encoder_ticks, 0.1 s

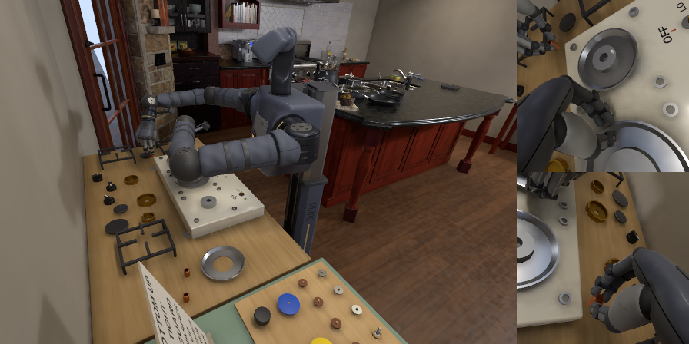R joints 67 69 -69 90 113 -68 -58, 518 -337 90, 1 0 -100, 32 95 0, 6, tips 15 34 124, 24 55 125, 5 55 125, -9 40 58, -21 40 53. L joints 83 0 -91 98 67 -70 38, 390 -167 78, -9 18 -98, -45 87 20, 10, tips 15 -34 124, 23 -59 125, 7 -59 125, -10 -41 57, -22 -42 51. Torso joints 672. Base. Camera 438 860 645, -31 -81 -50, -94 32 5
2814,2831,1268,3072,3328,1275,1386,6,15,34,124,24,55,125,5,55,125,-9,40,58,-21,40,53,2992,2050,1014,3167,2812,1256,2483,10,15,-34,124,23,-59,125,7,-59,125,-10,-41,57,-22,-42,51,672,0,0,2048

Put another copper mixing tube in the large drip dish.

2798,2901,1271,3215,3324,1315,1458,0,17,49,119,22,47,122,5,48,122,-10,41,57,-21,41,52,3014,2100,1024,3225,2814,1239,2535,28,15,-25,124,23,-69,125,7,-68,125,-10,-41,62,-21,-39,57,673,0,0,2048
